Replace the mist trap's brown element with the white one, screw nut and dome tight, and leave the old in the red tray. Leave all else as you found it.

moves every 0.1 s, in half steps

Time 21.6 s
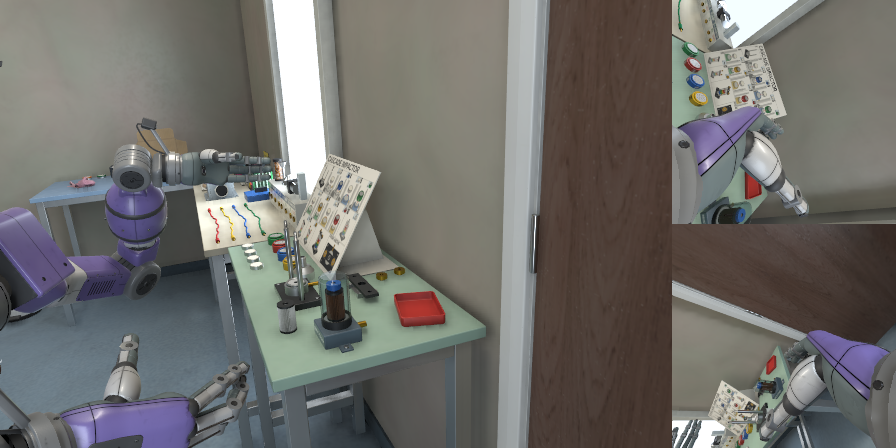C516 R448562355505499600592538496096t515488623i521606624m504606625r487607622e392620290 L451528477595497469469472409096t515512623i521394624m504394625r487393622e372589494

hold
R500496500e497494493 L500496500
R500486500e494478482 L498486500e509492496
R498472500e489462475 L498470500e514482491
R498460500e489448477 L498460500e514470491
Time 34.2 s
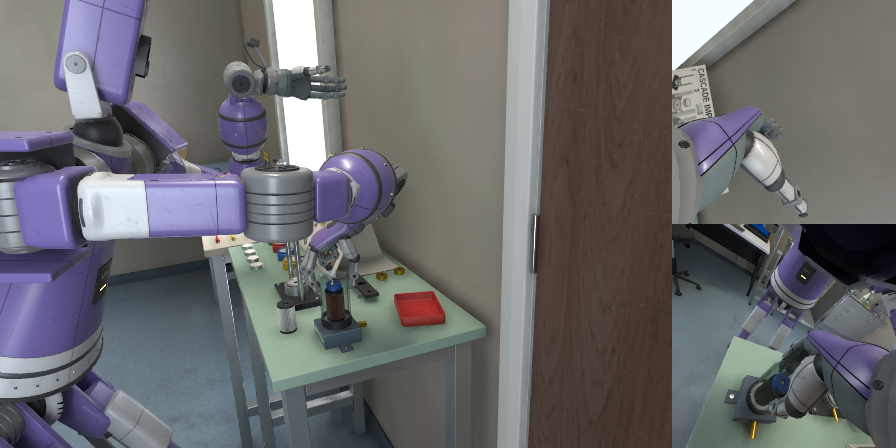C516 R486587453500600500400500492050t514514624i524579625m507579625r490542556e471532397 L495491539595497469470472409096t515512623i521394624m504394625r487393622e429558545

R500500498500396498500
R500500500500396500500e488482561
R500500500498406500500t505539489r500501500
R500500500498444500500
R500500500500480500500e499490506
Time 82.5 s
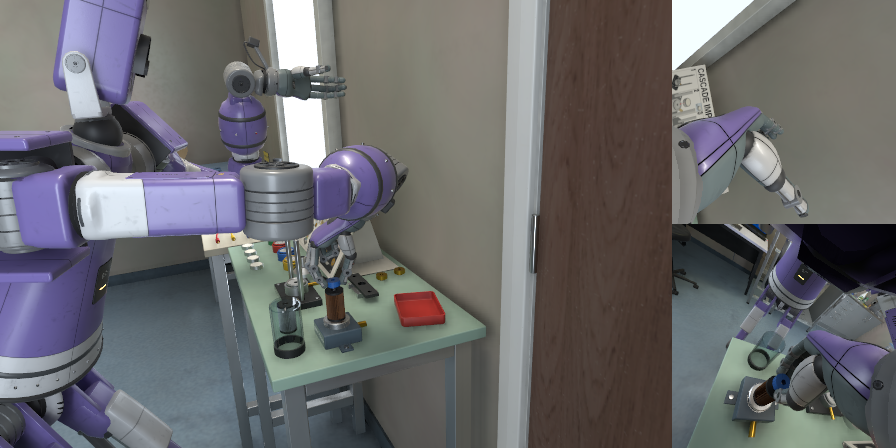C516 R486584453500600501400500494019t513531624i523564625m506565625r490543556e471530398 L495491539595497469470472409096t515512623i521394624m504394625r487393622e428558545

R498496502498386500500e486480579
R498496502498390500500e488470561
R498496502498424500500
R498500500498468500500
Rt505526490m500486494r500501500
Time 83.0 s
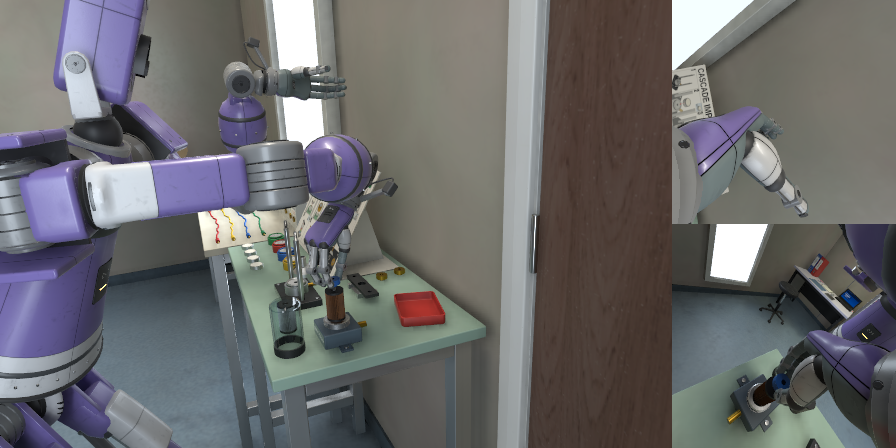C516 R486584453500600501431500428019t512531624i523564625m506565625r490543556e469525410 L495491539595497469470472409096t515512623i521394624m504394625r487393622e428558546

hold
R498498500
R498480500498510500500e500482500
R500458500498524500500e500468498
R501456513500550500500e500478500
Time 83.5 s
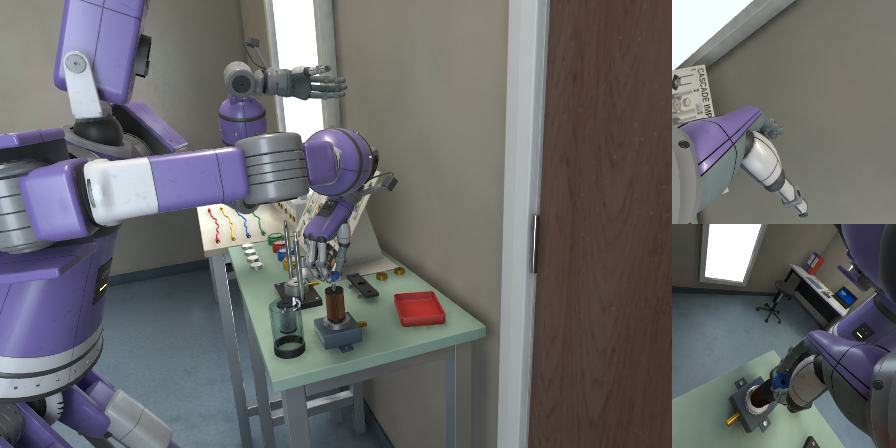C516 R486579453500600500426500433019t514530624i523564625m506565625r490543556e469522410 L495491539595497469470472409096t515512623i521394624m504394625r487393622e428558546

R500470529500576500500e498494498
R500484545500592500500e500506500
R500494553500596500500e502512490
R500500555502596500500e507508477
R502502556502596500500e509514461
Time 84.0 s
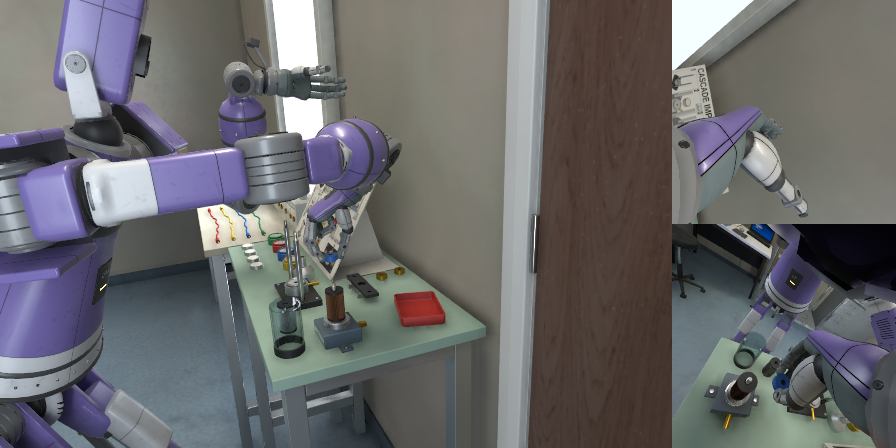C516 R486575465500600500400500507019t514530624i523564625m506565625r490544556e470522408 L495491539595497469470472409096t515512623i521394624m504394625r487393622e428558545

R501506551502596500500e512520445
R500514545500598500500e511516433
R500526537500598500500e507508424
R500536527502598498500t505526490e507500426
R500550516502596498500e502492429
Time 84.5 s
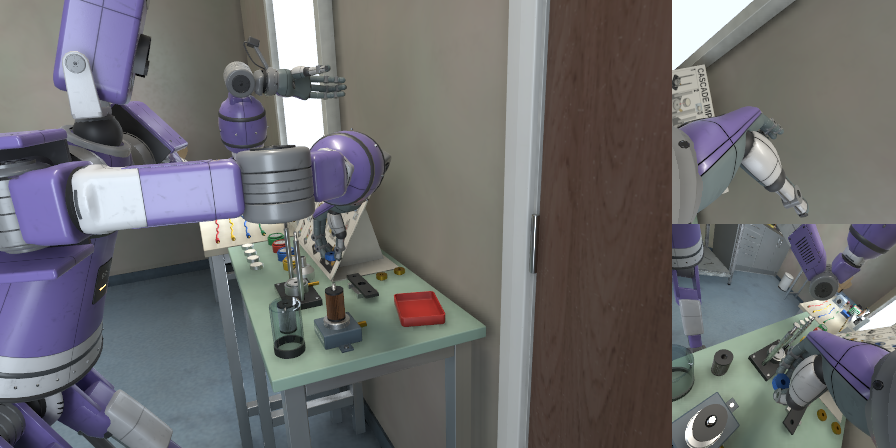C516 R486579475500600499437501578019t514530624i523564625m506565625r490544556e472525392 L495491539595497469469472409096t515512623i521394624m504394625r487393622e428558545

R500560508502594498500e500476447
R499556504502578498500e498464471
R498542502502558498500
R498536500502548498500
R498534500500544498500
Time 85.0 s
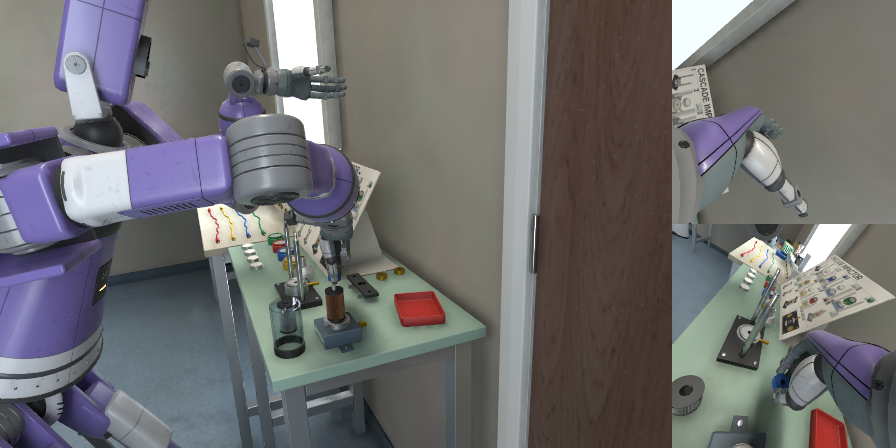C516 R486593477500600500508500600019t515530624i523565625m506565625r490544556e472516387 L495491539595497469470472409096t515512623i521394624m504394625r487393622e428558546

R498534498500544500500e495464532
R496534499500544502500e502512511
R498534500500544502500e507548489
R502534500500546500500
R504530501502544498500
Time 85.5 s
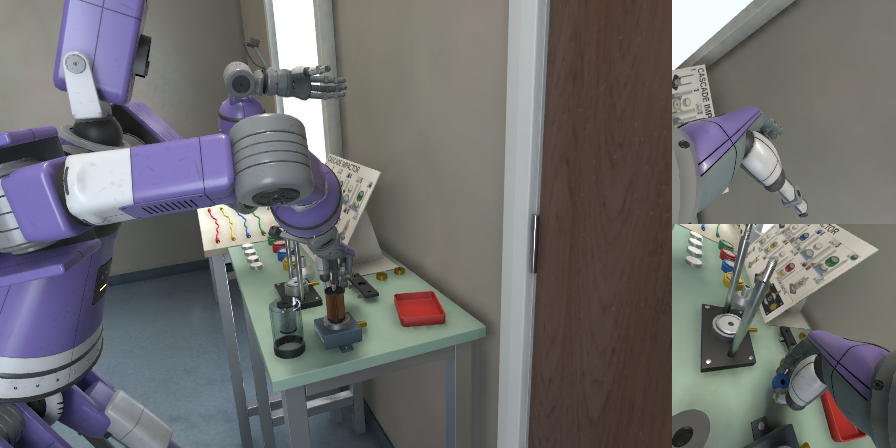C516 R486603477499600499546501589019t515530624i523564625m506565625r490544556e472519389 L495491539595497469470472409096t515512623i521394624m504394625r487393622e428558546

R502528502502542498500
R500520502500530498500
hold
hold
hold
hold
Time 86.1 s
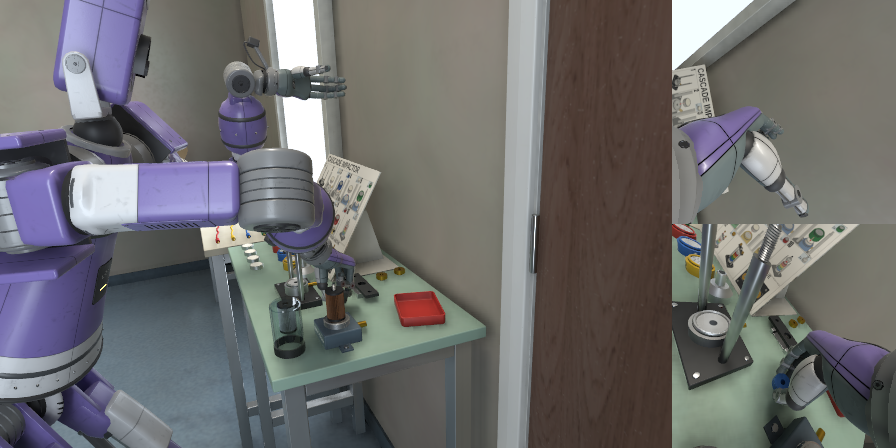C516 R486607477500600500564500577019t515530624i523564625m506565625r490544556e472527390 L495491539595497469470472409096t515512623i521394624m504394625r487393622e428558546

R500508498
R500516500
R500522500
R500520500
R500514500
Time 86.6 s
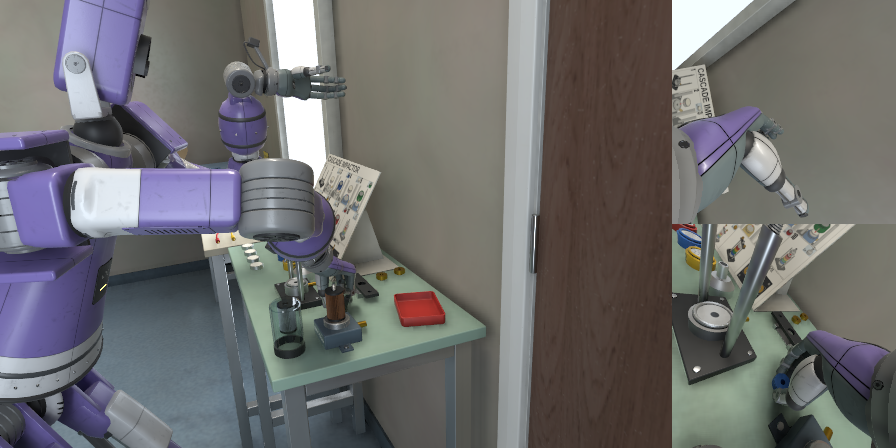C516 R486611477500600500564500577019t515530624i523564625m506565625r490544556e472530390 L495491539595497469470472409096t515512623i521394624m504394625r487393622e428558546

R500508500
R500504500
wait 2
Rt502514496i499494498m500493498
R500500500t500501500i500499500m500499500
Rt500499500i500501500m500501500
Rt500499500i500502500m500502500
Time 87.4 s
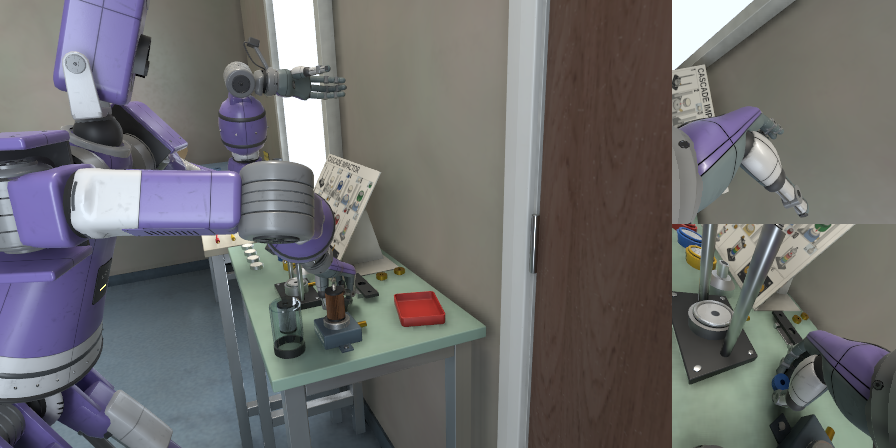C516 R486611477500600500564500577023t515528624i524566625m506566625r490544556e472531390 L495491539595497469470472409096t515512623i521394624m504394625r487393622e428558546

Rt500499500i500502500m500502500
Rt500498500i500503500m500503500
Rt500490500i500509500m500509500r500498504
R500494500502502500500t501486500i500514500m500513500r500497506
R502470500503510503500i500510500m500510500r500497507e501480494
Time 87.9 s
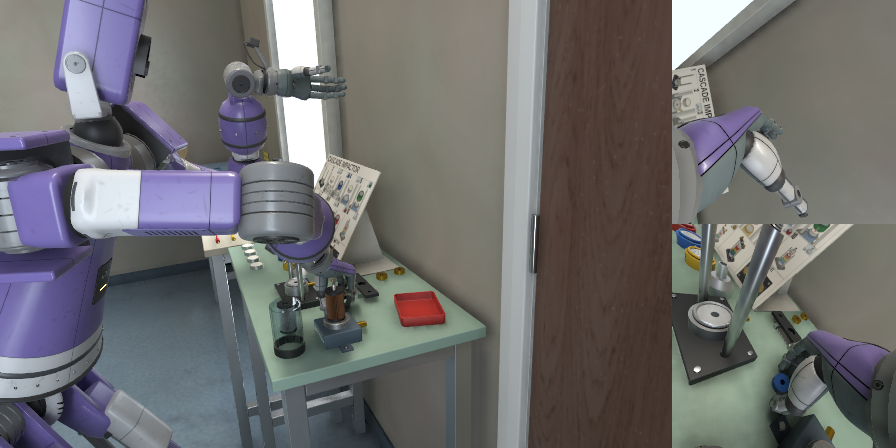C516 R486610477500600501565500576046t515517624i524578625m506578625r490541560e472531390 L495491539595497469470472409096t515512623i521394624m504394625r487393622e428558546

R502442498509520506500t500494500r500499505e501466486
R501414496514534511500r500500504e500460471
R502394492521546515500e499462461
R500394471529560517500e495474441
R500406447535574516500r500500501e490490424
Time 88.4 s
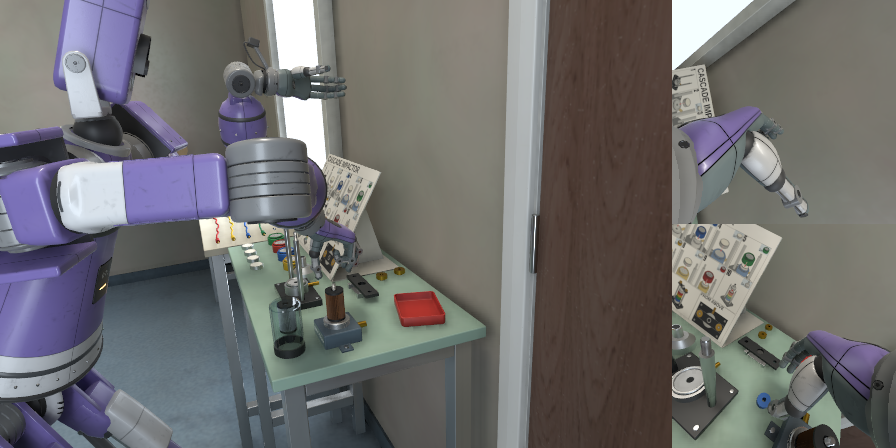C516 R486585474493597522591497542052t515513624i524580625m506580625r490540565e472522381 L495491539595497469469472409096t515512623i521394624m504394625r487393622e428558545

R497442413540580513500e482520406
R496482392543582510500e474548396
R494524400540574505500e470572415
R493558431531558501500e474584451
R496566464521538499500e481572483
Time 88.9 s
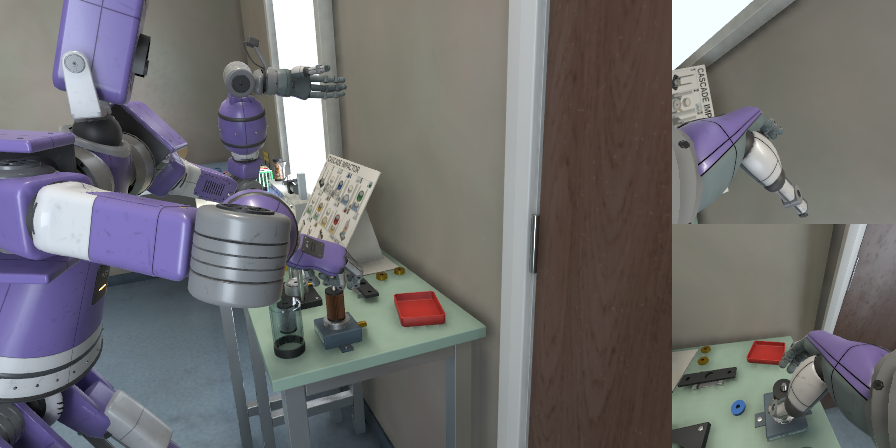C516 R486587452512584553598500478052t515513624i524580625m506580625r490540566e466535359 L495491539595497469469472409096t515512623i521394624m504394625r487393622e428558545

R496556489511520498500
R498534498
R500512502500502500500
hold
R500500500
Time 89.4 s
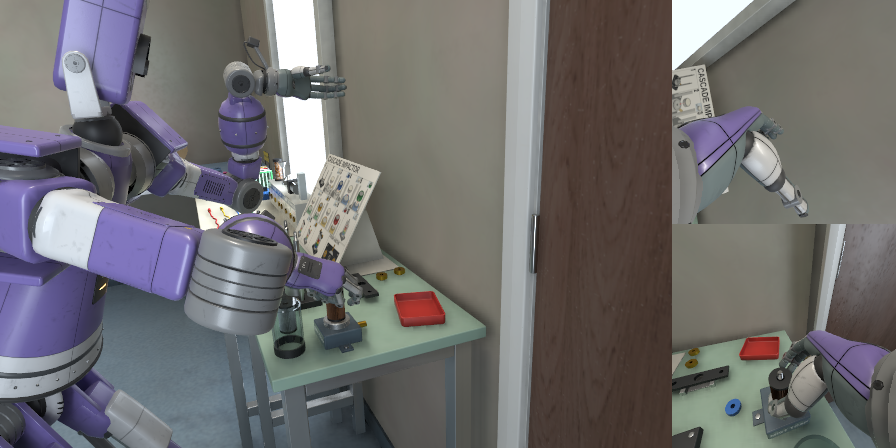C516 R486593452516582555596500472052t515513624i524580625m506580625r490540566e464542359 L495491539595497469470472409096t515512623i521394624m504394625r487393622e428558545

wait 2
Rt500503500i500497500m500498500
Rt500509500i500492500m500492500
Rt500512500i500489500m500488500
Rt500511500i500489500m500488500
Rt500504500i500496500m500496500
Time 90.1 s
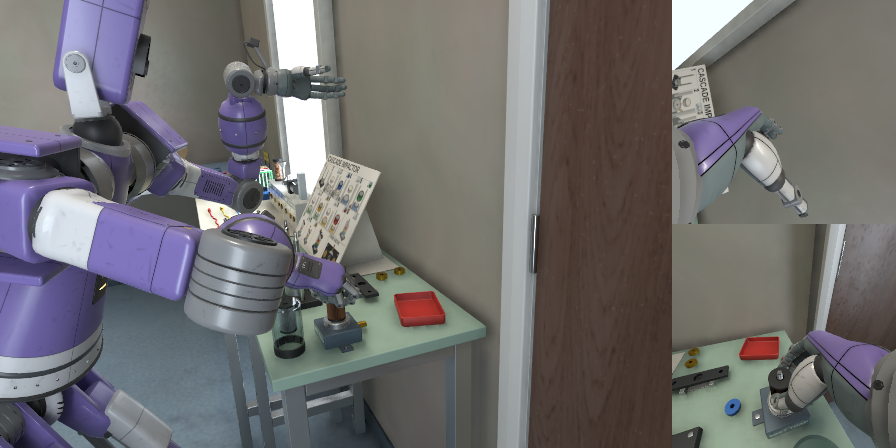C516 R486593452516582555596499472031t515523625i524569625m506569625r490540566e464542359 L495491539595497469470472409096t515512623i521394624m504394625r487393622e428558545

R500496500t501504499r500500499
R500472500t501511497i499497499m500497498r500500497
R500442500t501517495i499494498m500494497e507464497
R500412500t501515496r500500497e511444498
R506398501t501516496i499491498m499491497r500500497e509434496
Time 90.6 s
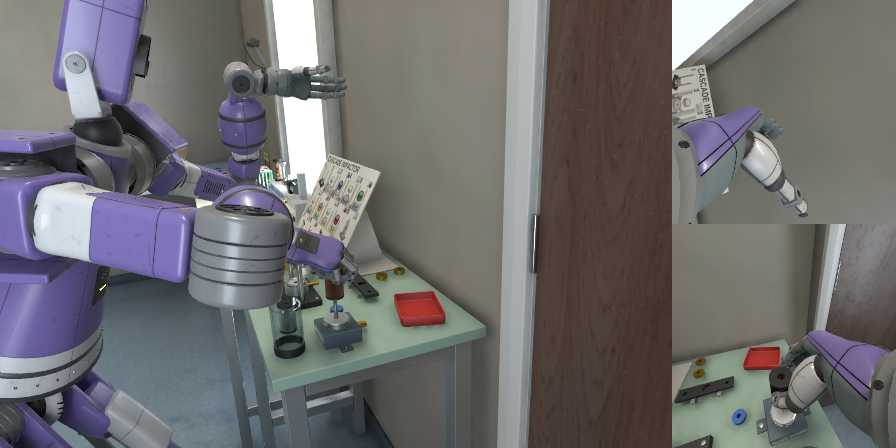C516 R486581452516582555596499472029t515525624i524570625m507570625r490540563e465535359 L495491539595497469470472409096t515512623i521394624m504394625r487393622e428558546

R530412513m499491498
R560438526500498500500r500500497
R586468538m500492498e512478527
R605488542500498500500r500501497e514488536
R611502545500498500500e516498549
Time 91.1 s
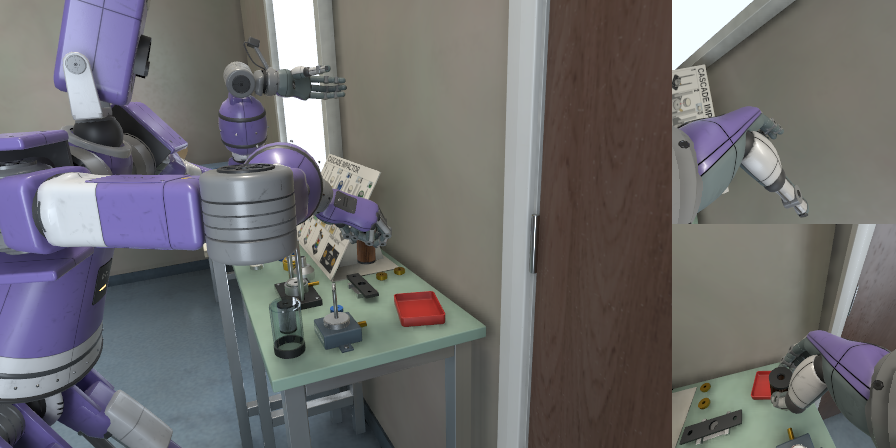C516 R506567461515582555597500474029t515525624i524569625m506569625r490541558e468526364 L495491539595497469470472409096t515512623i521394624m504394625r487393622e428558546

R609512545500496500500e515506553
R597538540r500501498e512524554
R581568533500498498500e508540547
R551592520e502552535
R523602509500498498500e497558522
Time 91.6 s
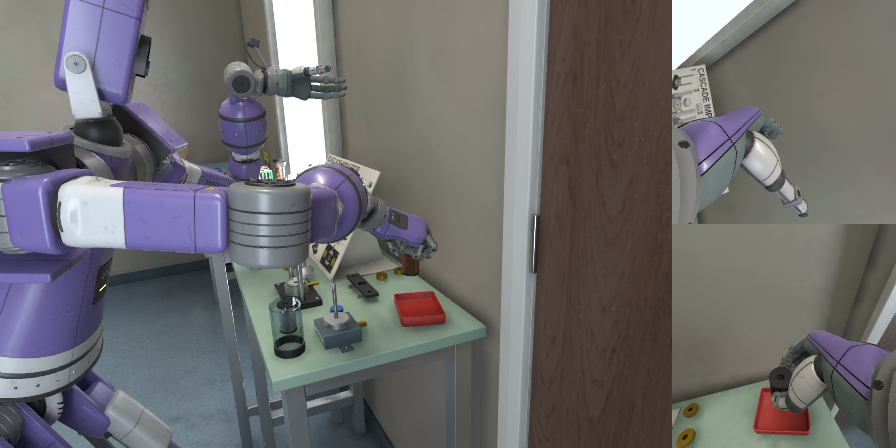C516 R526583469513582555597500476029t515525624i524569625m506569625r490542556e471533377 L495491539595497469470472409096t515512623i521394624m504394625r487393622e428558546

R506588501e493552511
R500562500e494536507
R498532500
R498514500
hold
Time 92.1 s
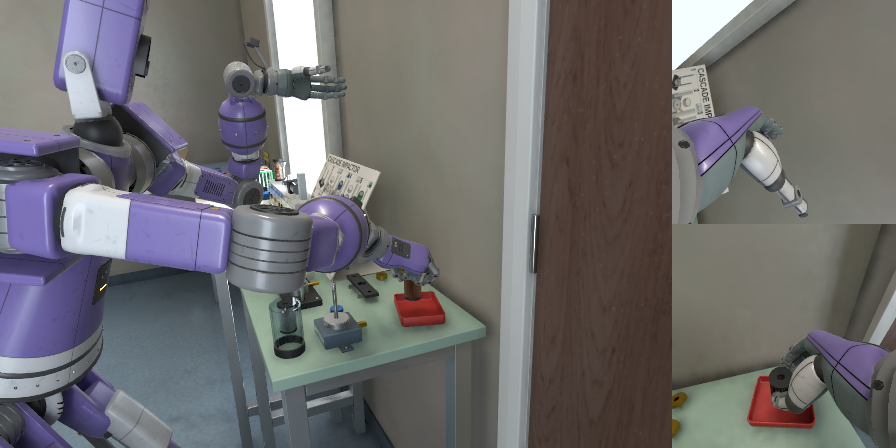C516 R526594470513582556597500477029t515525624i524569625m506569625r490542556e470541379 L495491539595497469470472409096t515512623i521394624m504394625r487393622e428558546

hold
hold
R500516500
R500532500
R500540500
R500538500
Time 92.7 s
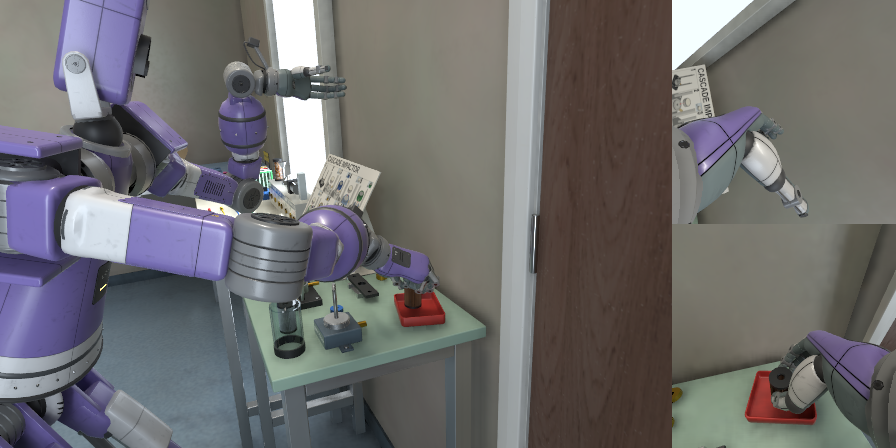C516 R526599470513582556597500477029t515525624i524569625m506569625r490542556e469544380 L495491539595497469470472409096t515512623i521394624m504394625r487393622e428558546

R500528500
R500514500
hold
Rt500516496r500501500
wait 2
Rt500508499i500496500m500496499
R500500498t501500500i500501500m500499500r500499500
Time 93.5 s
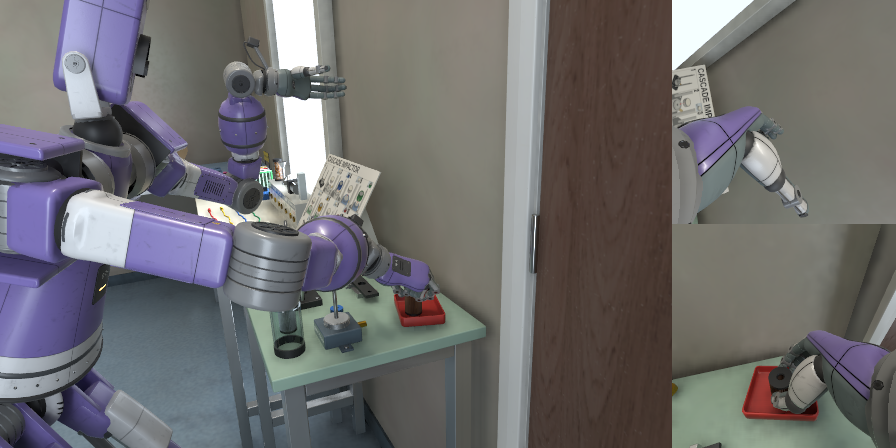C516 R526602470514582556597499477030t515524624i524569625m506569625r490543556e468547380 L495491539595497469470472409096t515512623i521394624m504394625r487393622e428558546

Rt500499500m500501500
Rt500499500i500502500m500502500
Rt500499500i500502500m500503500
Rt500498500i500503500m500503500
Rt500492500i500508500m500508500r500499504
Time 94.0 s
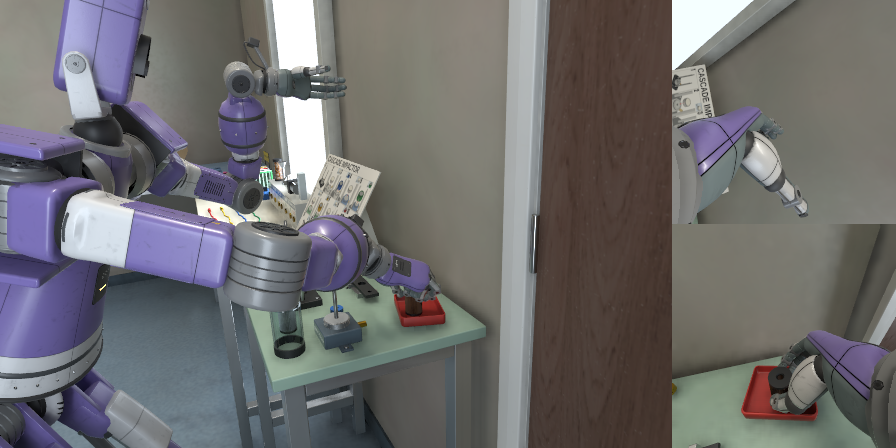C516 R526603469513582556597500477037t515521624i524573625m506573625r490542556e468547380 L495491539595497469470472409096t515512623i521394624m504394625r487393622e428558546

R500496502t500491500i500508500m500509500r500499505
R500472502i500506500r500499505e505478497
R498444500500498500500t500496500i500503500r500499506e510460492
R490420498494488501500r500499505e512440484
R476414499485478501500e510430482
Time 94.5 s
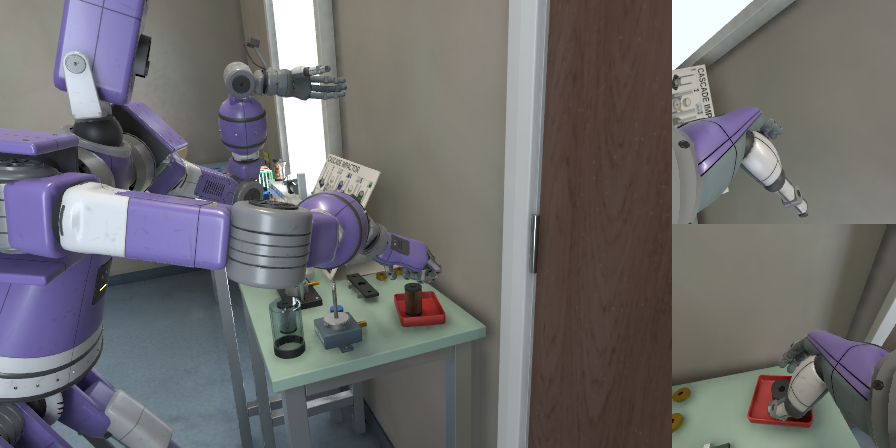C516 R525592469511583555598500480053t515513624i524581625m506581625r490540564e470539378 L495491539595497469470472409096t515512623i521394624m504394625r487393622e428558545

R439436499478468497500e505436477
R405476495474462496500r500500501e500456473
R387496493472460496500e497466475
R387498493472460496500e498468483
R384500494473460494500e499466494
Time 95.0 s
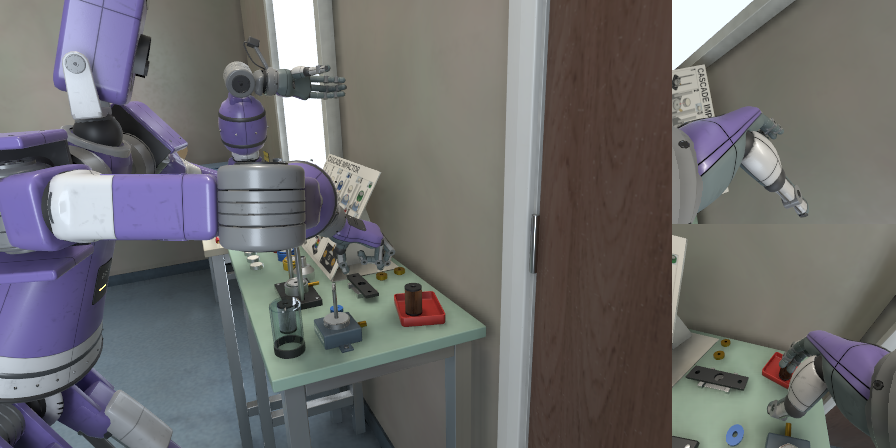C516 R498584467499594534598494517054t515512624i524581625m506581625r490540566e470527372 L495491539595497469469472409096t515512623i521394624m504394625r487393622e428558546

R384500496473460494500e501464504
R380500496470458495500e502464517
R382500496470460495500e503466521
R390506496472462496500e505472534
R402510496477464495500e503474542
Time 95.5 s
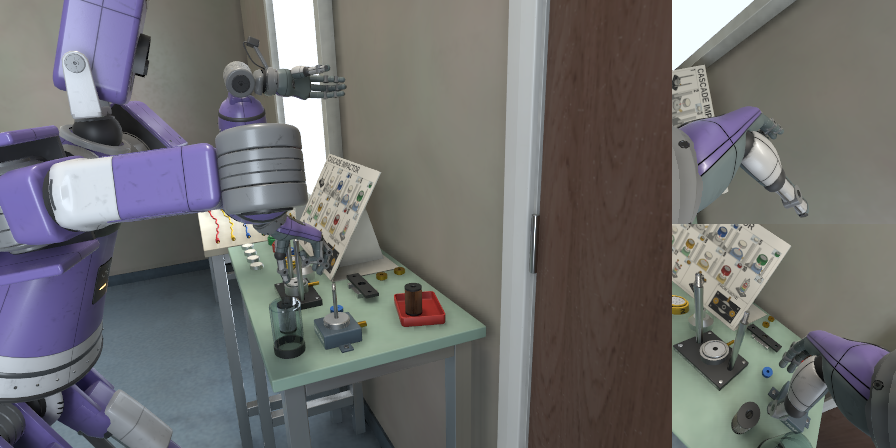C516 R468585464498600508585497552054t515512624i524581625m506581625r490540566e471518376 L495491539595497469470472409096t515512623i521394624m504394625r487393622e428558545

R429526498480470496500
R467530501487480495500
R488526499492488498500
hold
hold
hold
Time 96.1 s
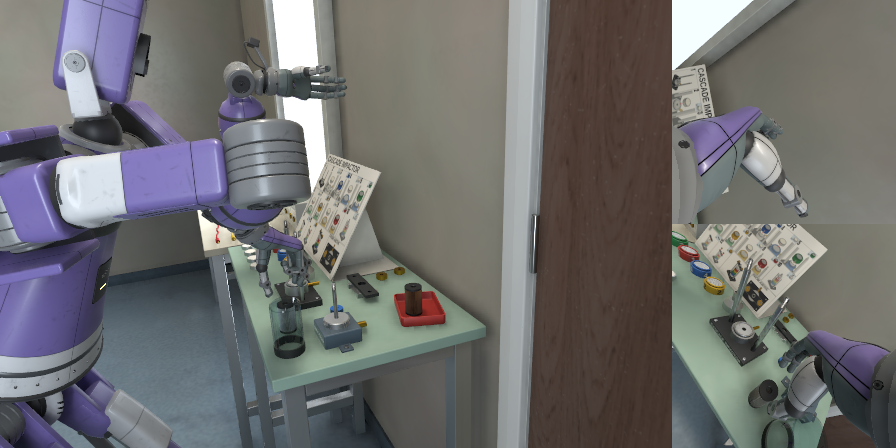C516 R461590463501600500577500563054t515512624i524581625m506581625r490540566e472517382 L495491539595497469470472409096t515512623i521394624m504394625r487393622e428558545

hold
R500518502
R499536504
R499550504
R500556502e502538509
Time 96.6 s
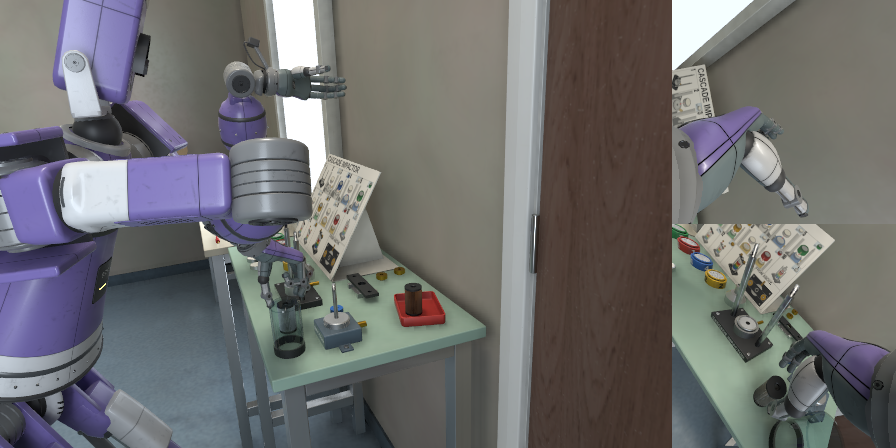C516 R461598464500600500577500563054t515512624i524581625m506581625r490540566e472523383 L495491539595497469470472409096t515512623i521394624m504394625r487393622e428558545

R498550500e500534508
R498536500e501524504
R500522500
R500514500
R500506500
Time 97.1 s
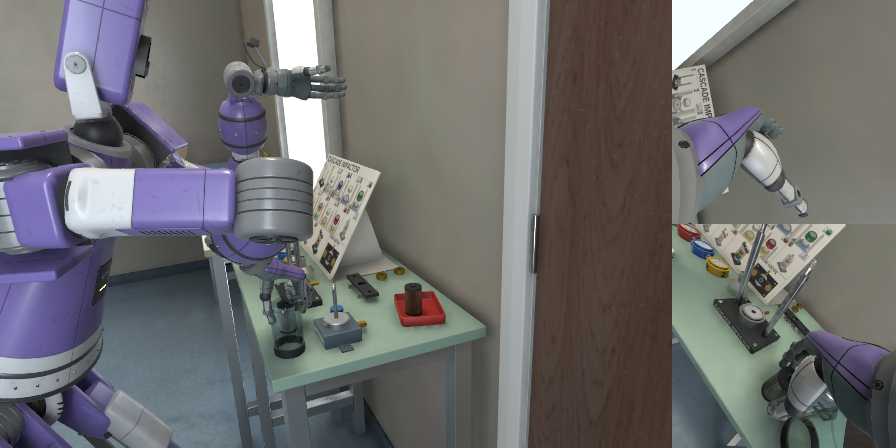C516 R461605464500600500577500563054t515512624i524581625m506581625r490540566e472529385 L495491539595497469470472409096t515512623i521394624m504394625r487393622e428558546

R500502500
hold
hold
Rt500506500i500494500m500494500
Rt500511500i500489500m500489500
Rt500512500i500488500m500488500
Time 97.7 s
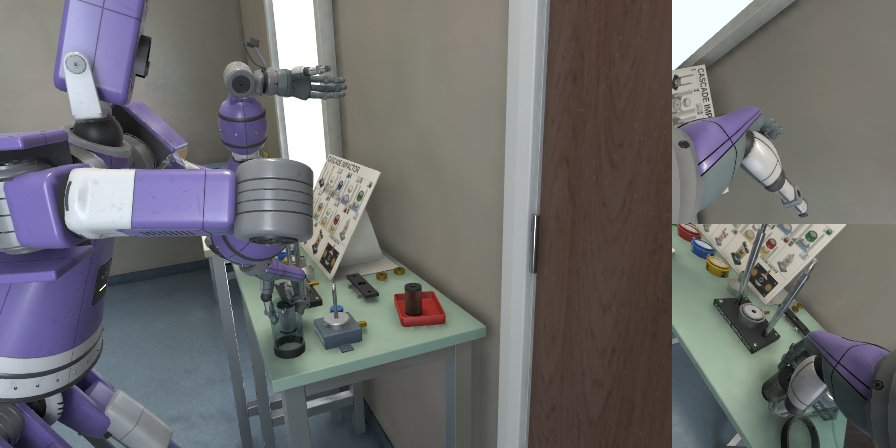C516 R461605464500600500577500563043t515517625i524575625m506576625r490540566e472529385 L495491539595497469470472409096t515512623i521394624m504394625r487393622e428558546

Rt500511500i500488500m500488500e498516491
Rt500509500i500495500m500495500
R500498500t500502499i499500500m500499499e498518489
R500478500t501509497i499498499m500497498r500500498
R500454500t501515496i499493498m500493497r500500497
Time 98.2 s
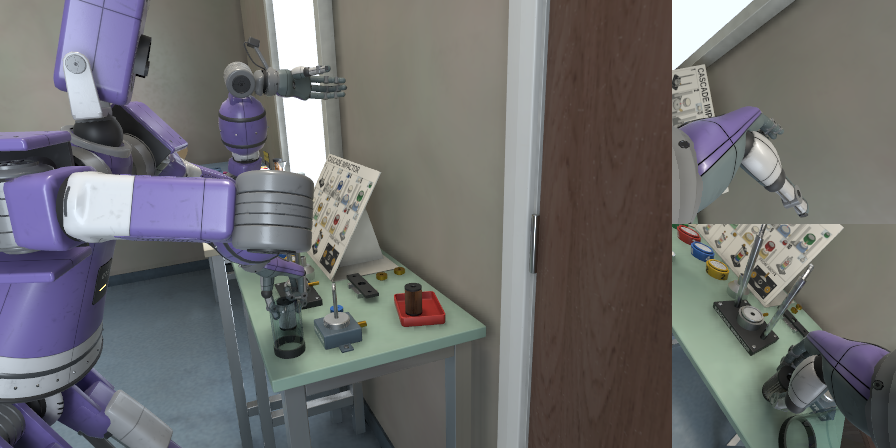C516 R461602464500600500577500563030t515524624i524568625m506569625r490540565e472532383 L495491539595497469470472409096t515512623i521394624m504394625r487393622e428558546

R500426500500498500500t501517496i499492498m500492497r500500497
R500408500500494500500i499491498m499490497r500500497e498432489
R502400500500492500500t501516496r500500497e495422485
R507398497500492500500r500500497e491422477
R523408489500490502500t501517496m500491497r500500497e485432458
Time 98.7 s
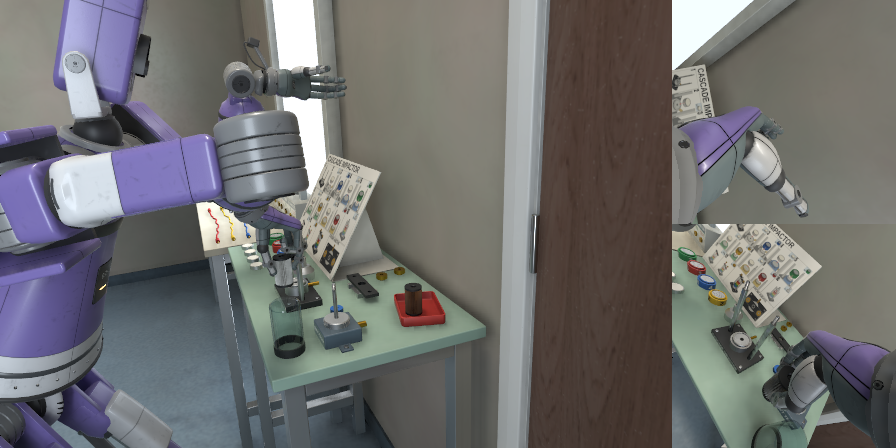C516 R461580464501600500574499567028t515525624i524567625m506568625r490540561e471515378 L495491539595497469470472409096t515512623i521394624m504394625r487393622e428558545

R546422480500488502500
R571448469500488500500r500501497
R585478462500488500500
R585498462500488500500
R575512466500490500500r500501499
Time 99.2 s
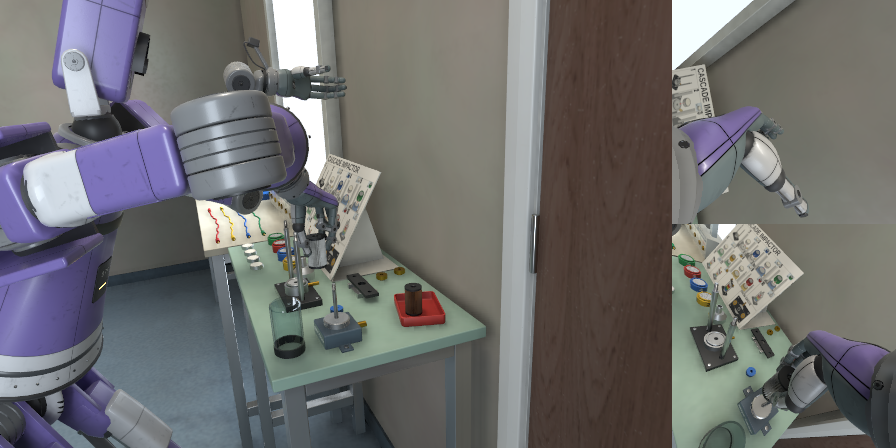C516 R481569455500600500565500576028t515524624i524567625m506568625r490541557e466509362 L495491539595497469469472409096t515512623i521394624m504394625r487393622e428558545

R550524478500492500500e495514478
R521530490
R505520497500498498500r500501499
hold
R500502500
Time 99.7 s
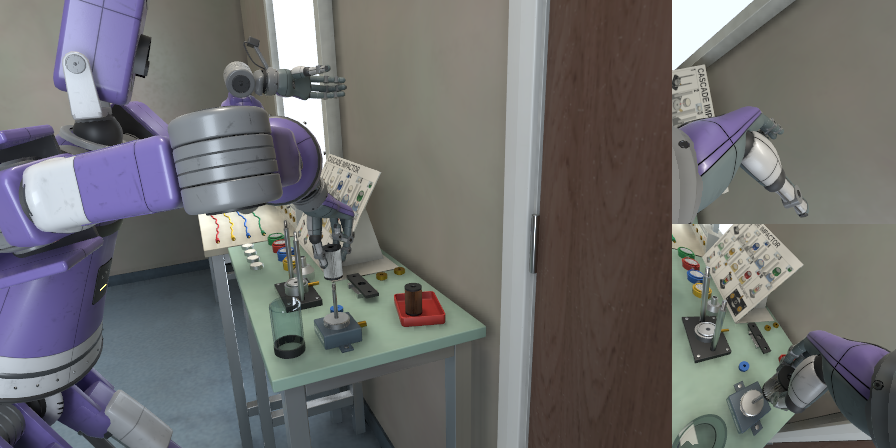C516 R486573453500600500563500578028t515524624i524567625m506568625r490543555e465512359 L495491539595497469470472409096t515512623i521394624m504394625r487393622e428558546

hold
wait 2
R498506502
R496512501
R498516502
R500516500
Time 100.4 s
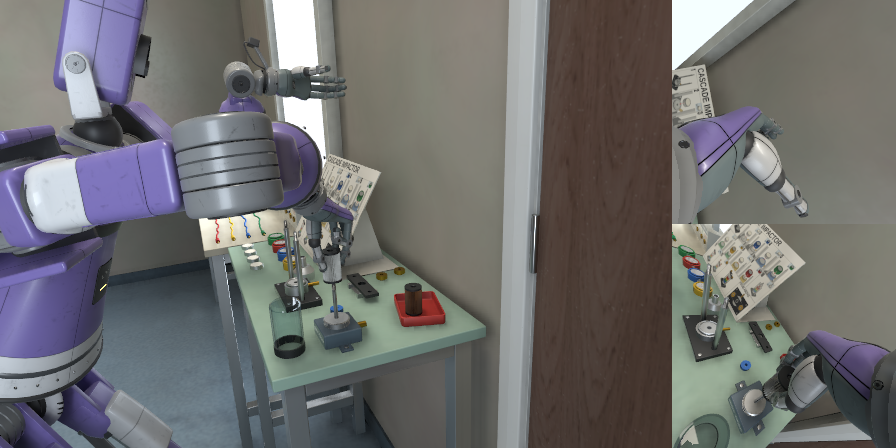C516 R486575453500600500563500578028t515524624i524567625m506568625r490543555e466514360 L495491539595497469470472409096t515512623i521394624m504394625r487393622e428558546

R500516500
R500514500
R500510500
hold
hold
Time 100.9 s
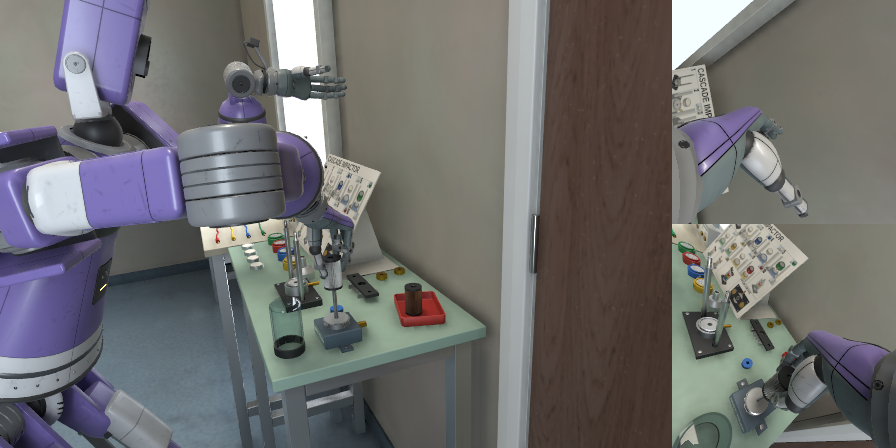C516 R486578453500600500563500578028t515524624i524567625m506568625r490543555e466516360 L495491539595497469470472409096t515512623i521394624m504394625r487393622e428558546

hold
R500516500
R500536500
R500554500
R500560500e505534507
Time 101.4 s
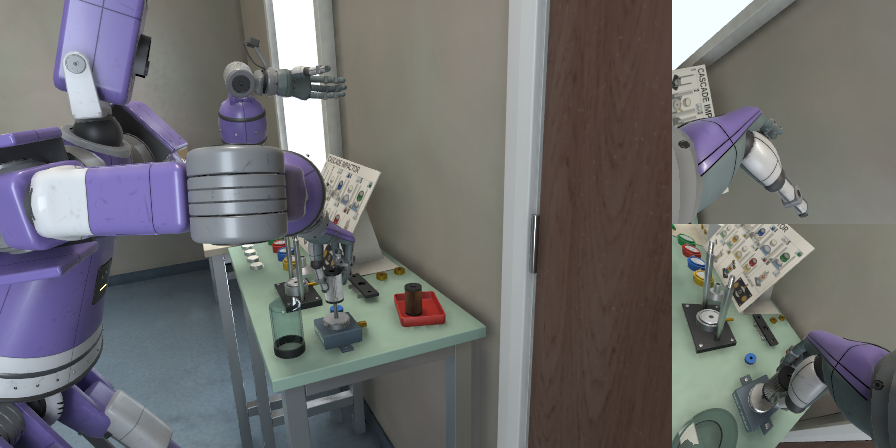C516 R486587453500600500563500578028t515524624i524567625m506568625r490543555e467521360 L495491539595497469470472409096t515512623i521394624m504394625r487393622e428558546

R500554500
R500544500
R500528500
R500514500
hold
